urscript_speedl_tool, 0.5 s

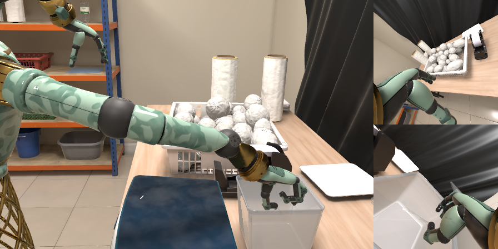R 210 399 645, 21 98 1, 98 -21 4, 17, tips 14 19 91, 14 60 92, 5 37 62. L -258 138 932, 0 100 0, -68 0 -73, 81, tips 13 10 103, 18 -89 104, 3 -89 105. Camera 502, 0 32 95, 100 -1 0

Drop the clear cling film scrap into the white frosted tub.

speedl(in_tool([0.000, 0.012, -0.072, 0.00, 0.00, 0.00]), a=5) # right
rq_move(201) # right
set_thumb([0.000, 0.000, 0.000]) # right
set_index([0.000, -0.002, 0.000]) # right
set_middle([0.000, 0.000, 0.000]) # right
speedl(in_tool([0.000, 0.000, 0.000, 0.00, 0.00, 0.00]), a=5) # left
rq_move(0) # left
set_thumb([0.000, 0.000, 0.000]) # left
set_index([0.000, 0.000, 0.000]) # left
set_middle([0.000, 0.000, 0.000]) # left
